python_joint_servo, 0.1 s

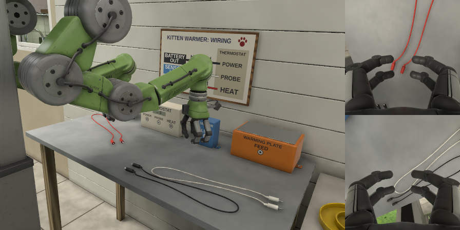R joints 12 -41 96 53 127 138 -123, 424 -270 112, 0 0 -100, -53 -85 0, 34, tips 18 -26 131, 18 25 130, -18 25 130, -18 -25 130. L joints -13 -25 81 51 54 -151 -118, 438 149 87, -9 16 -98, 98 -17 -12, 34, tips 18 25 131, 18 -25 130, -18 -25 130, -18 25 130. Torso joints 731. Base. Camera -308 -681 466, 78 55 -30, 58 -81 5
right.servo_j([0.207, -0.713, 1.674, 0.927, 2.222, 2.414, -2.140])
right.gripper.move(0.034)
right.move_thumb(0.018, -0.026, 0.131)
right.move_index(0.018, 0.025, 0.130)
right.move_middle(-0.018, 0.025, 0.130)
right.move_ring(-0.018, -0.025, 0.130)
left.servo_j([-0.231, -0.444, 1.419, 0.890, 0.941, -2.634, -2.052])
left.gripper.move(0.034)
left.move_thumb(0.018, 0.025, 0.131)
left.move_index(0.018, -0.025, 0.130)
left.move_middle(-0.018, -0.025, 0.130)
left.move_ring(-0.018, 0.025, 0.130)
torso.move(0.731)
base.move(0.000, 0.000, 0.000)

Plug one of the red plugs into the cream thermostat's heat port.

right.servo_j([0.207, -0.714, 1.681, 0.924, 2.218, 2.420, -2.144])
right.move_thumb(0.018, -0.025, 0.131)
left.servo_j([-0.271, -0.439, 1.341, 0.961, 0.857, -2.564, -2.309])
left.move_thumb(0.018, 0.025, 0.130)
left.move_index(0.018, -0.025, 0.131)
torso.move(0.729)
